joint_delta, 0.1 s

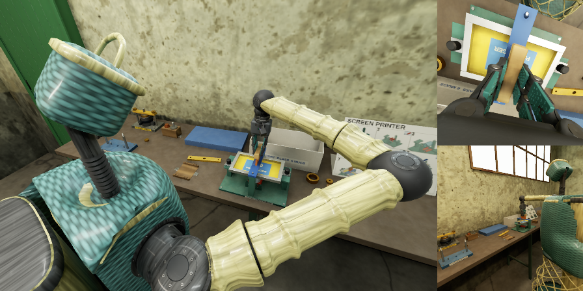R joints 107 36 86 110 108 94 -125, 651 -56 204, -7 -3 -100, -31 95 -1, 21. Torso joints 589. Base. Camera -30 -415 762, 61 54 -57, 64 -77 -4

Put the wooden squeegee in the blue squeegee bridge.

R493510499522475480510479 B500500500
